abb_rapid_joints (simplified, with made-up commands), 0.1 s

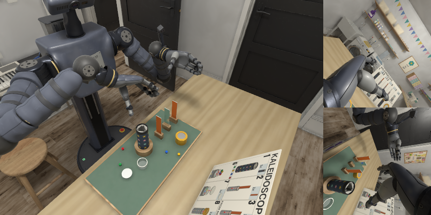R joints 92 41 -64 117 86 -65 -27, 495 -38 266, 58 7 -81, -8 100 3, 96, tips 15 -12 123, 21 106 124, 4 106 125, -13 107 122, -28 104 102. L joints 31 28 -11 142 11 -73 120, 528 167 335, 70 -71 5, -71 -70 0, 96, tips 15 12 123, 21 -106 124, 4 -106 125, -13 -107 122, -28 -104 102. Torso joints 646. Camera 869 -360 730, -47 54 -70, 75 66 1
T_ROB_R: MoveAbsJ [91.7,41.3,-64.0,117.0,86.4,-65.4,-27.2], v10, fine, tool0;
T_ROB_R: g_MoveTo 96.0;
T_ROB_R: Set_thumb [15.0,-12.1,123.1];
T_ROB_R: Set_index [21.1,105.7,124.2];
T_ROB_R: Set_middle [4.0,106.3,125.3];
T_ROB_R: Set_ring [-12.5,106.7,121.6];
T_ROB_R: Set_little [-28.1,104.4,102.2];
T_ROB_L: MoveAbsJ [31.5,28.4,-11.4,141.7,11.0,-73.0,119.7], v10, fine, tool0;
T_ROB_L: g_MoveTo 96.0;
T_ROB_L: Set_thumb [15.0,12.0,123.1];
T_ROB_L: Set_index [21.1,-105.6,124.2];
T_ROB_L: Set_middle [4.0,-106.2,125.3];
T_ROB_L: Set_ring [-12.6,-106.9,121.5];
T_ROB_L: Set_little [-28.1,-104.4,102.2];
Set_torso [646.4];

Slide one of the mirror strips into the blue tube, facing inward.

T_ROB_R: MoveAbsJ [92.2,40.8,-64.4,116.5,88.5,-67.8,-26.3], v80, fine, tool0;
T_ROB_R: Set_thumb [14.9,-12.0,123.1];
T_ROB_L: MoveAbsJ [31.4,28.4,-11.5,141.7,10.9,-73.0,119.7], v10, fine, tool0;
